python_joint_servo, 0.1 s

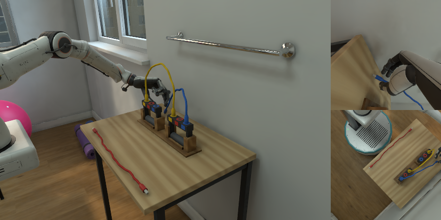R joints -26 70 55 125 -75 -90, 835 115 60, 2 -71 -70, 96 -18 22, 27, tips 21 42 177, 34 90 178, 9 90 178, -14 57 94, -30 55 84. Torso joints 477. Base. Camera 113 -888 550, 55 74 -39, 79 -61 -4
arm.servo_j([-0.450, 1.216, 0.962, 2.179, -1.312, -1.562])
arm.gripper.move(0.027)
arm.move_thumb(0.021, 0.042, 0.177)
arm.move_index(0.034, 0.090, 0.178)
arm.move_middle(0.009, 0.090, 0.178)
arm.move_ring(-0.014, 0.057, 0.094)
arm.move_little(-0.030, 0.055, 0.084)
torso.move(0.477)
base.move(0.000, 0.000, 0.000)

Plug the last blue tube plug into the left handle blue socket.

arm.servo_j([-0.436, 1.279, 0.905, 2.154, -1.324, -1.602])
arm.gripper.move(0.019)
arm.move_thumb(0.021, 0.046, 0.177)
arm.move_index(0.034, 0.085, 0.178)
arm.move_middle(0.009, 0.085, 0.178)
